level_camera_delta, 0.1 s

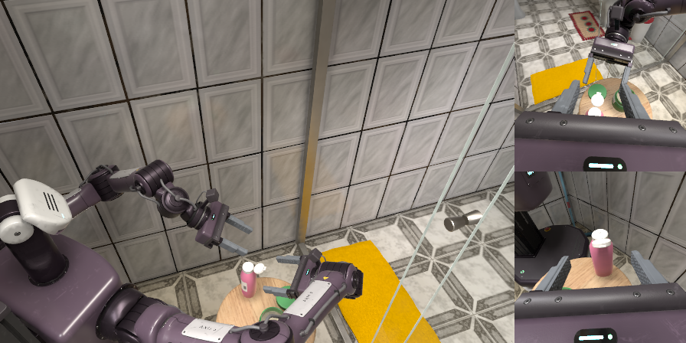R 39 930 562, -85 39 35, 38 0 92, 90. L -41 812 590, 83 54 -15, -17 0 -98, 60. Camera 1530, -1 69 72, 100 1 0

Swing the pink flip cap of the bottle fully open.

done
